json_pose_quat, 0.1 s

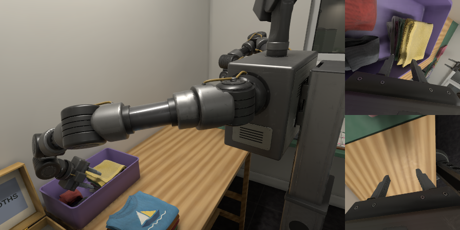R 380 -337 181, 4 0 -100, -100 -7 -4, 70. L 557 422 108, -2 -70 -72, -2 -72 70, 46. Base. Camera -161 784 662, 59 -71 -37, -78 -63 -4
{"right": {"position": [0.380, -0.337, 0.181], "rotation": [0.013, -0.732, 0.681, -0.012], "gripper": 0.070}, "left": {"position": [0.557, 0.422, 0.108], "rotation": [0.376, 0.927, -0.013, -0.007], "gripper": 0.046}, "base": [0.000, 0.000, 0.000]}

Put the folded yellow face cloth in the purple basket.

{"left": {"position": [0.560, 0.429, 0.119], "rotation": [0.358, 0.934, -0.005, -0.003], "gripper": 0.053}}
